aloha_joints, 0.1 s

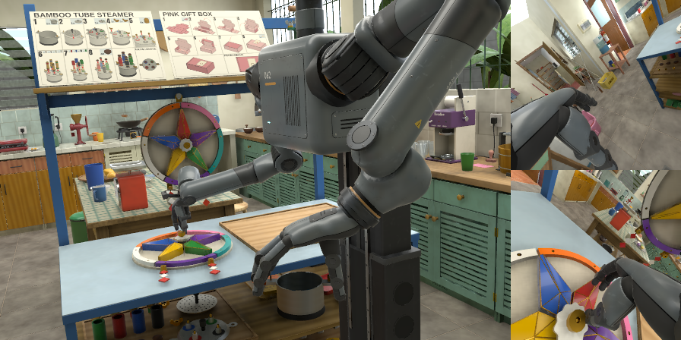R joints -28 25 21 91 -2 -62 74, 234 -664 892, -1 1 -100, 3 -100 -1, 45, tips 15 18 123, 27 80 124, 6 80 124, -13 40 67. L joints 49 134 -98 134 -159 -17 -124, 299 367 1083, 18 -10 -98, -86 47 -20, 96, tips 17 13 122, 29 -106 123, 6 -107 125, -18 -107 121. Torso joints 853. Base. Camera 601 954 1381, -38 -91 -18, -92 39 -7
[0.850, 2.343, -1.703, 2.339, -2.779, -0.303, -2.156, 1.00, 0.017, 0.013, 0.122, 0.029, -0.106, 0.123, 0.006, -0.107, 0.125, -0.018, -0.107, 0.121, -0.484, 0.437, 0.374, 1.596, -0.037, -1.078, 1.288, 0.47, 0.015, 0.018, 0.123, 0.027, 0.080, 0.124, 0.006, 0.080, 0.124, -0.013, 0.040, 0.067, 0.853, 0.000, 0.000, 0.000]

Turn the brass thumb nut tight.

[0.849, 2.342, -1.701, 2.338, -2.779, -0.302, -2.154, 1.00, 0.017, 0.013, 0.122, 0.029, -0.106, 0.124, 0.006, -0.107, 0.125, -0.018, -0.107, 0.121, -0.535, 0.425, 0.352, 1.646, -0.028, -1.016, 1.240, 0.54, 0.014, 0.011, 0.124, 0.026, 0.080, 0.124, 0.006, 0.080, 0.124, -0.013, 0.040, 0.067, 0.853, 0.000, 0.000, 0.000]
